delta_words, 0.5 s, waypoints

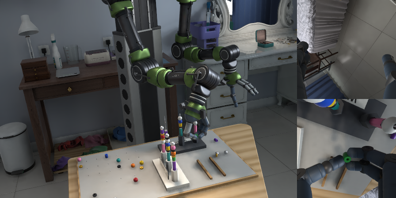R 134 591 1051, 4 100 4, 76 -5 64, 2, tips 0 -11 128, 12 10 131, -12 6 129. L 420 602 1430, 38 76 -53, -40 65 64, 126, tips 0 75 145, 12 -74 147, -12 -74 147. Base. Camera 670, -3 37 93, 100 9 0

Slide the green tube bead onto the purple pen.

R left 66 up 97 away 21 tipnear 3 ccw 28 tipleft 1 close 2t500502499i500496498m500500500 L tipaway 0 B500500500
